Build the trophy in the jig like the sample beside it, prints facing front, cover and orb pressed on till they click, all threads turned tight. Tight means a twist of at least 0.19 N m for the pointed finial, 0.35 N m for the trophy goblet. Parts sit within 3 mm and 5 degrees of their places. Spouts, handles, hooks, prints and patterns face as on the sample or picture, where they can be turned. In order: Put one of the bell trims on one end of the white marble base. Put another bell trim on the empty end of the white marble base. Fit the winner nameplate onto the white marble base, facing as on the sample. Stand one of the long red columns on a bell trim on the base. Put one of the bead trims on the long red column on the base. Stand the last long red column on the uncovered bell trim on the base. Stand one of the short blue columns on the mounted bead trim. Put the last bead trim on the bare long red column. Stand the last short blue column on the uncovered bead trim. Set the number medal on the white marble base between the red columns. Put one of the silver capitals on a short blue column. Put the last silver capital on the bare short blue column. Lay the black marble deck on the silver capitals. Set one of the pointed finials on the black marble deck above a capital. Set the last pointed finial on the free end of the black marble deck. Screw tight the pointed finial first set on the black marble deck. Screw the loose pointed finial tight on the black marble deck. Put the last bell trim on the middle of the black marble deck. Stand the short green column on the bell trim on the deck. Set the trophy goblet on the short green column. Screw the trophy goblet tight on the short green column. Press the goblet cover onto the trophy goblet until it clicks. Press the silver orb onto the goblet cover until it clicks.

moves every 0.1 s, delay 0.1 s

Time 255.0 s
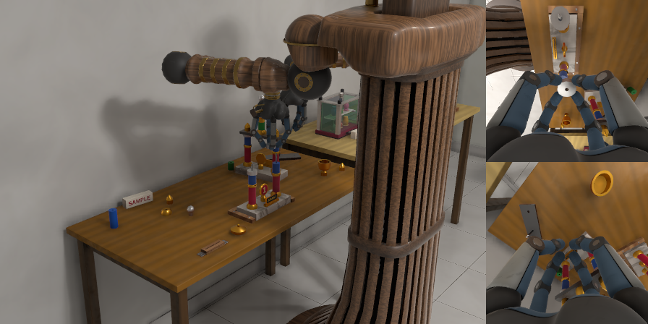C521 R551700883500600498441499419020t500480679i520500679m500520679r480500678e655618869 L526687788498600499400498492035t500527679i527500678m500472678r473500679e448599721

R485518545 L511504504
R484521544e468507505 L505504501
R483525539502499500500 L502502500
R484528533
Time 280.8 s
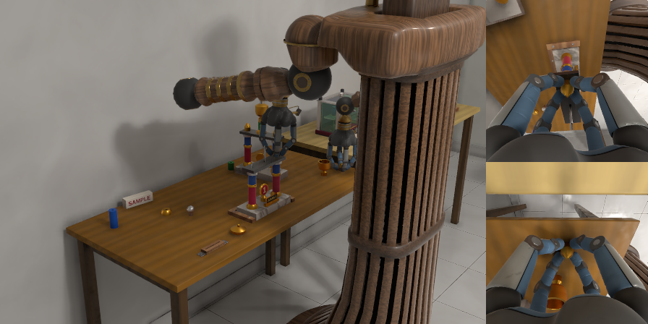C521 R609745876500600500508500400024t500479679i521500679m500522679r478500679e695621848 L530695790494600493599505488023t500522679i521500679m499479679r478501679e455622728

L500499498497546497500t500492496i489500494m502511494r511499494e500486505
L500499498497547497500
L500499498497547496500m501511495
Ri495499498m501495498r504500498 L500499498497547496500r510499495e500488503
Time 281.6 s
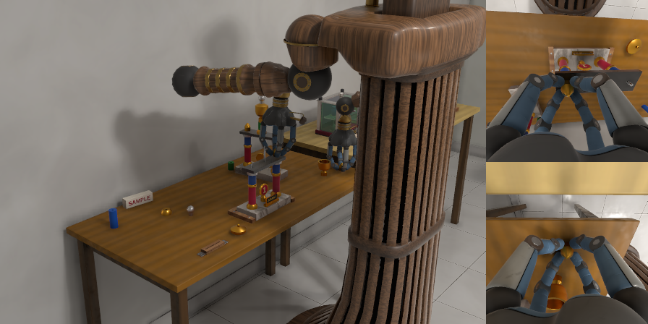C521 R609745876500600500508500400024t500479679i522499679m500522679r478500679e695621848 L531695790494600493502494400022t500522679i521500679m500480679r479500679e454612730

L500498498496547497500
L500498498496547496500e501491503
L500499498497547497500
L500499498497547497500e502491504
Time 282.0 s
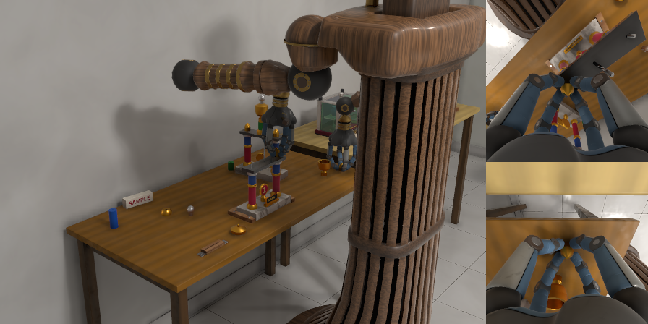C521 R609745876500600500508500400024t500479679i522499680m500522679r478500679e695621848 L531695790494600493436491424022t500522679i522501679m500480679r479500678e454608731

L500498498496547497500
Ri495501498m499496498 L500499498496547497500e503492505
L500499498497547497500
L499498498497547497500t500491496m500510496r509501496e502490504
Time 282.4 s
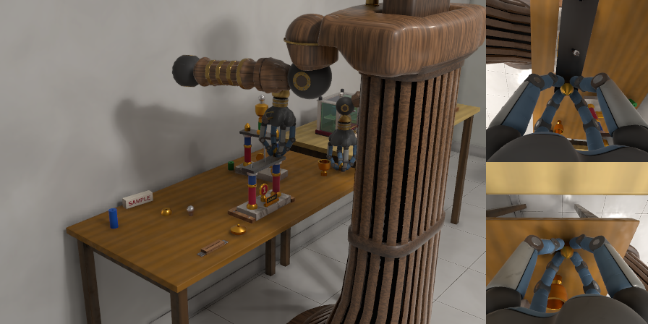C521 R609745876500600500508500400024t500479679i522499680m500522679r478500679e695621848 L531695790494600493401493486022t500522679i522501679m500480679r480500678e455604732

L499498498497546497500
L500499498497546497500
L500499498497547497500e504493505
L500499498497547498500
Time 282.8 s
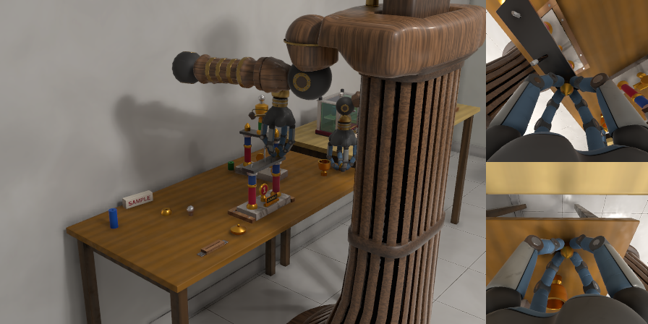C521 R609745876500600500508500400024t500479679i521500680m500522679r478500679e695621848 L531696790495600493416499554022t500521679i522501679m500480679r480500678e455601732

L500499499497547498500
L499499499497547497500e502493504
L499499499497547497500
L500498498497546497500
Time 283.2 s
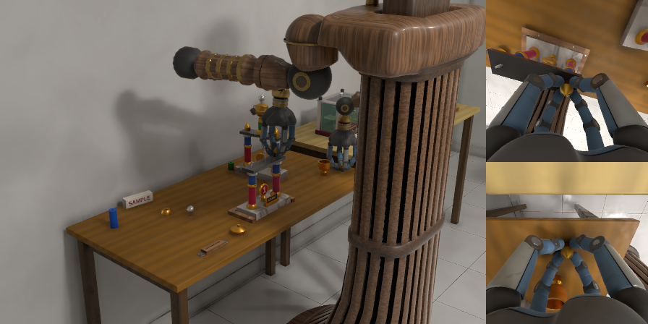C521 R609745876500600500508500400024t500479679i521500679m500522679r478500679e695621848 L531696790494600493464505593022t500521679i522500679m500479680r480500678e455598734

L500499499497546497500i488500494m500511494r508502496e502495503
L500499499497543497500t500495498i492500497m500507497r505501498
L500499499498536498500t500499500i499500500m500501500r501500500
L500499499499519499500t500501500i501500500m500499500r499500500
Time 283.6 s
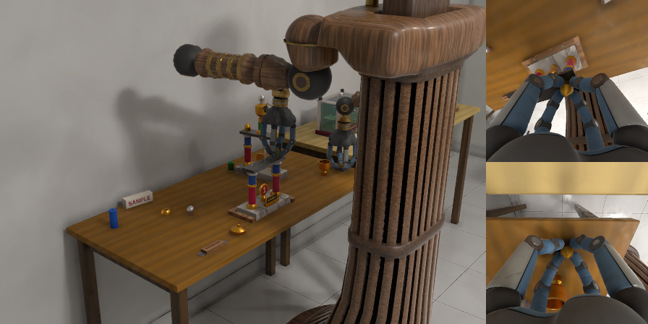C521 R609745876500600500508500400024t500479679i521499679m500522679r478500679e695621848 L531695790494600493539509592022t500521679i522500679m500479680r479500679e456596734

L500499498501491501500t500502500i502500500m500499500e500500501
L500499498502468502500t500502499i502500499m500498499r498500499e500501501
L500500499503457503500t500503499i503500499m500498499r498500499
L500500499503453503500t500504500i504500500m500494499r495500500e500507500
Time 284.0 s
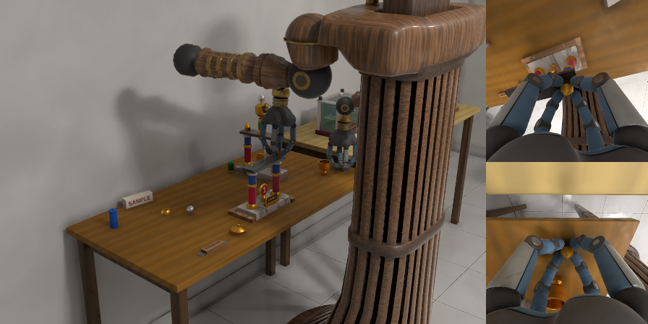C521 R609745876500600500508500400024t500479679i521500680m500522679r478500679e695621848 L530695790494600493527509596026t500523679i523500680m500477680r478500679e456595734

L500499499503452503500m500496499
L500499498503452504500i502500500e500506500
L500499498503452504500
L500499499503453504500e501506501
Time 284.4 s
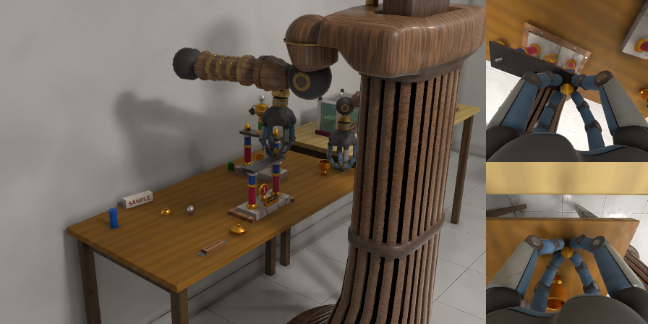C521 R609745876500600500508500400024t500479679i521500680m500522679r478500679e695621848 L530695790494600493447503585034t500527679i527500679m500473679r473500679e455598733

L500500499503453503500e500505500
L500499499503452503500
L500499498503452504500e500506500
L500499499503453504500
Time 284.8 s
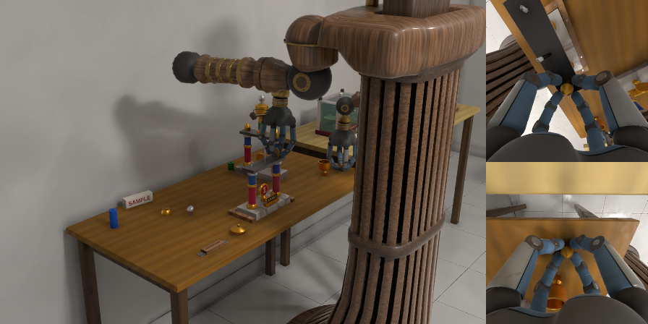C521 R609745876500600500508500400024t500479679i521500680m500522679r478500679e695621848 L530695790494600493404496528034t500527679i527500679m500473679r473500679e455601733

L501500499503453503500
L500500498503452503500e500508499
L500499498503452504500
L500499499503453504500
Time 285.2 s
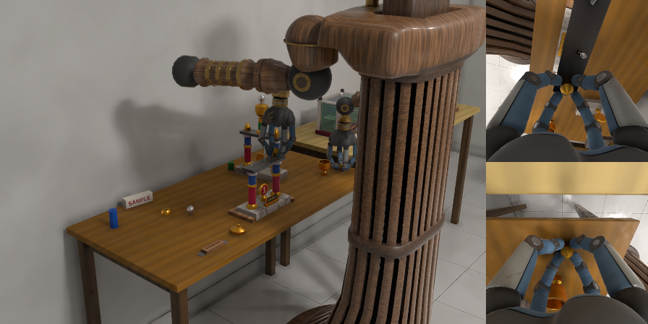C521 R609745876500600500508500400024t500479679i521500680m500522679r478500679e695621848 L530695790494600493410491457034t500527679i527500679m500473679r473500679e454604732

L501500499503453503500e500508499
Rm501495497r505500497 L500500498503453503500
L500499499503453504500
L500499499503452504500e500509499
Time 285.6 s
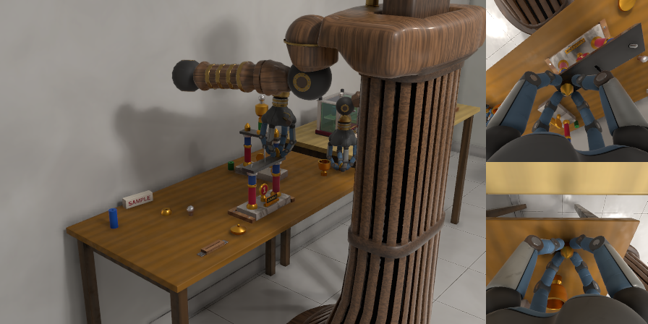C521 R609745876500600500508500400024t500479679i521500680m500522679r478500679e695621848 L530695790494600492462491408034t500527679i527500679m500473679r473500679e454608731

L500500498503452503500
L500500498504453503500e501511498
L500499499503453504500
Ri495501497m500496498r504499498 L500499499503452504500e501511499
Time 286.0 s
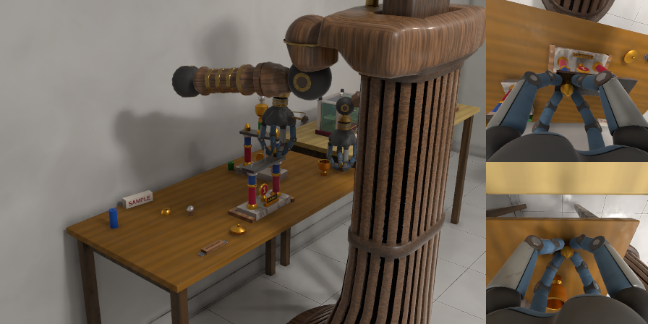C521 R609745876500600500508500400024t500479679i522499680m500522678r478500678e695621848 L530695790494600493534495406034t500527679i527500679m500473679r473500679e454612730

L501500499503452503500
L500500498503453503500e501511498
L500500498503453504500
L500499499504453504500t500497500i498500500m500502500r502500500
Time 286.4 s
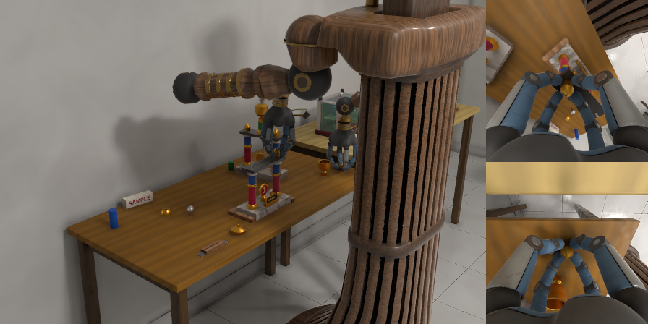C521 R609745876500600500508500400024t500479679i522500679m500522678r478500678e695621848 L530695790494600492588502453034t500527679i527500679m500473679r473500679e455618729

L500499499504456503500t500494500i495500500m500505500r505500500e502511498
L500499498503461503500
L500499498501476502500t500494500i495500500m500505500r505500500
L501500499500491501500t500500499i494500500m500505500r505500500
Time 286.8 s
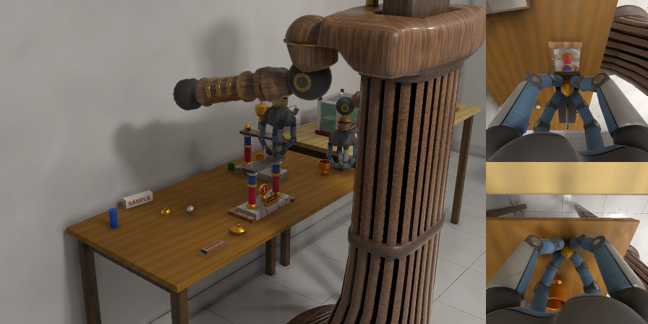C521 R609745876500600500508500400024t500479679i522500679m500522678r478500678e695621848 L531695790494600493599507513026t500522679i523500679m500477679r477500679e455623728

L500500499i499500500m500506500r505500500
Lt500496498i496501498m500504498r503501498
L500500499500503500500t500492497i493500495m500507495r507501495
L500500499500516499500t500489496i488500494m500510494r510500494
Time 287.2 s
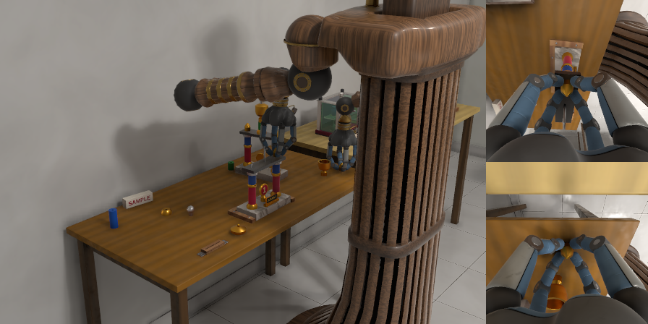C521 R609745876500600500508500400024t500479679i522500679m500522678r478500678e695621848 L530695790494599492598508516024t500522679i522500680m500478680r478500679e456623728

L500500499499532497500e498490501
L500499499497542497500t500492496i490501495
L500499498497546497500m502511495e499486504
L500499498497547496500i491502496m503511495r511499495
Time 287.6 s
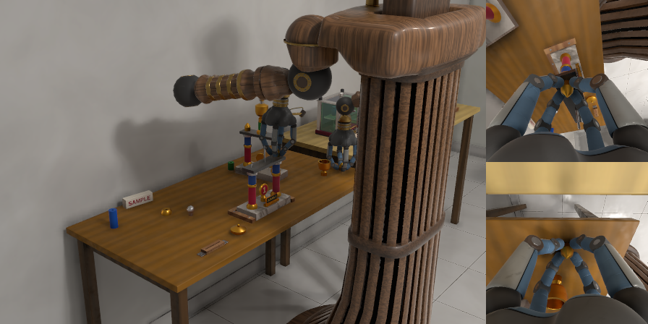C521 R609745876500600500508500400024t500479679i522500679m500522678r478500678e695621848 L531695790493600493594504467022t500520679i520499678m498479679r478501679e455620729

L500499499497547496500e499487503
L500499499497547497500
Rt500504498i495500498m499496499r503500499 L500499499497547497500
L500499499497547496500i491502495m503509495r510497494e500488503
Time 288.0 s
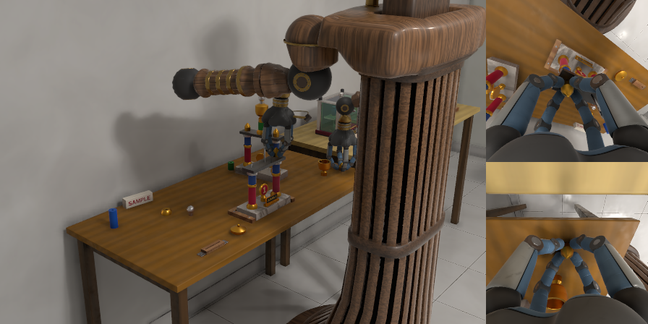C521 R609745876500600500508500400024t500479679i522500679m500522678r478500678e695621848 L531695790493600493549497413022t500521679i521499679m499479678r479501679e455614730

L500499498497546496500
L500499498497546497500
L500499499497547497500e502489505
L500499499496547497500
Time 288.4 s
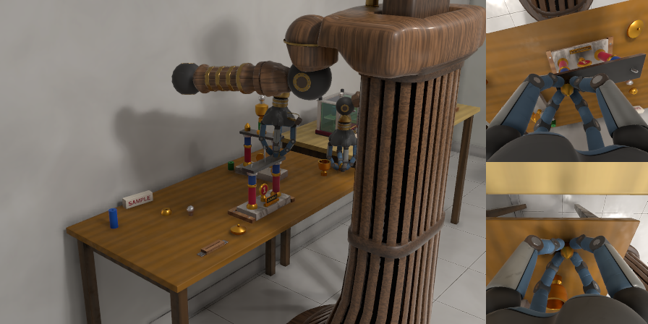C521 R609745876500600500508500400024t500479679i521500679m500522679r478500679e695621848 L530696790494600493479492402022t500521679i521500678m500480678r479500678e454610730

L500498499496547497500
L500498498497547497500e501491503
L500499498497547497500i490502495m501508497r509498496
L500498498497547497500
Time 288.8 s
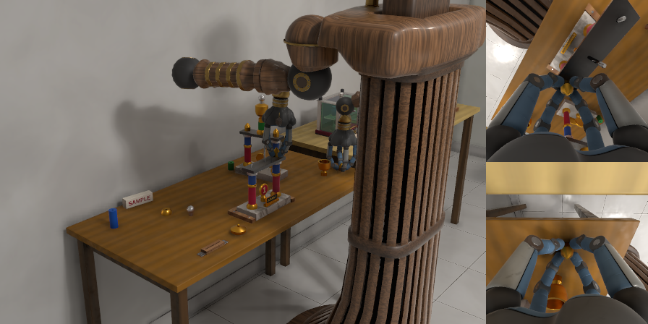C521 R609745876500600500508500400024t500479679i521500679m499522679r478500679e695621848 L530695790494600493420491441022t500521679i522500679m500479678r479500677e454606732

L500498499496547497500e502492504
L500499499496547497500
L500499498497547497500e501491503
L500498498497546497500t500490496i488501494r507499497
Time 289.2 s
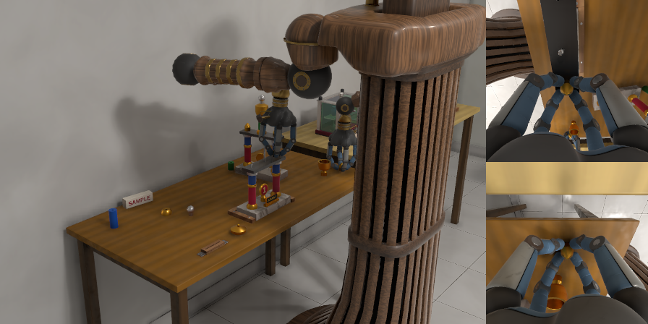C521 R609745876500600500508500400024t500479679i521500679m499522679r478500679e695621848 L531696790494600493401495509022t500521679i522501679m501479678r480500677e455603732

L500498498497546497500e503494504
L500499498497547497500
L500499498497547497500e502491504
L500499498497547497500
